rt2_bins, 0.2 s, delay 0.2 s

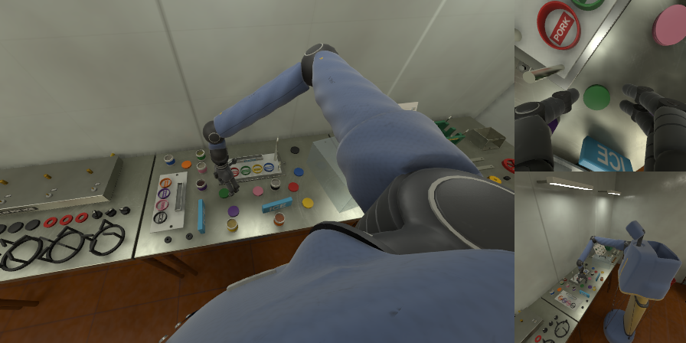R 672 -176 59, 0 0 -100, -97 -24 0, 69, tips 0 -47 177, 15 45 178, -15 45 178. Base. Head -30 52. Camera 123 -44 888, 53 -31 -79, -50 -86 0

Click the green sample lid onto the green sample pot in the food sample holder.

0 130 131 124 128 128 131 139 128 128 128 128 128 128 128 128 128 128 128 128 128 128
